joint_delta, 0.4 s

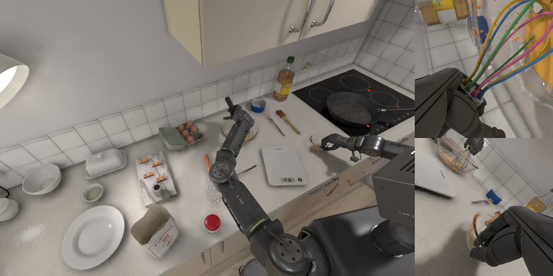R joints 69 80 -84 119 59 -24 23, 509 -263 35, 29 16 -94, 81 48 33, 2, tips 15 29 105, 17 45 106, 4 41 103, -10 42 101, -22 46 92. L joints 77 20 -73 60 27 -46 -19, 780 146 101, 65 54 -53, -62 79 5, 9, tips 13 -2 105, 17 -25 71, 5 -23 65, -7 -20 62, -14 -28 82. Torso joints 679. Base. Camera 10 398 836, 65 -11 -75, -20 -98 -4

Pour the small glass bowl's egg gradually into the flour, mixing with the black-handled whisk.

R500500500501499500501527t498487499i500517499m500517501r500516501l498516500 L519493477412521635384499t500499500i500501498m500500499r500500498l501501499 B500500500
